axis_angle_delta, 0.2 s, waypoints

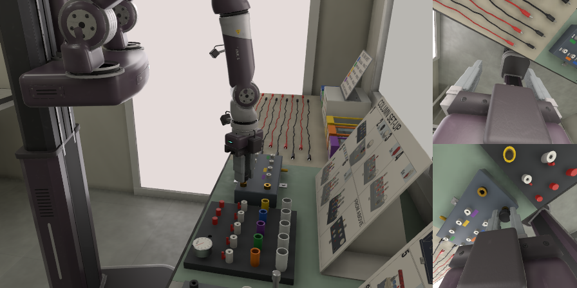R 415 -193 856, 2 0 -100, -78 -62 -1, 24. L 445 219 983, 0 0 -100, 0 -100 0, 94. Base. Camera 294 -1039 1297, 5 92 -38, 100 -6 -1

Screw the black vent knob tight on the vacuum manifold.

right position: -0.4 0.2 -0.1; rotation: 0.02 0.01 -1.00 28.5; gripper: 2.0
left position: -0.1 0.0 0.0; rotation: 0.05 -1.00 0.00 0.1
base: 0.0 0.0 0.0
